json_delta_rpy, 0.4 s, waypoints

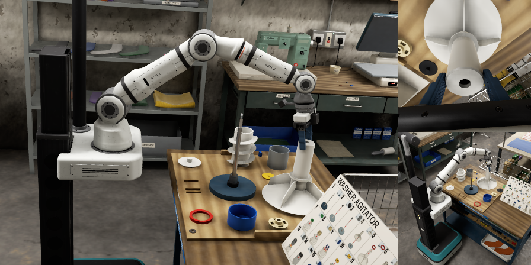R 748 -180 246, 16 -12 -98, 62 78 0, 59. Base. Camera 88 -1752 917, 16 91 -37, 99 -13 9

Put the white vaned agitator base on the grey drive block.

{"arm": {"position": {"x": -9.0, "y": 10.7, "z": 145.8}, "rotation": {"roll": -0.1, "pitch": -0.5, "yaw": 0.0}, "grip": 0.39}, "base": {"forward": 0.1, "left": 0.0, "turn_left": 0.0}}
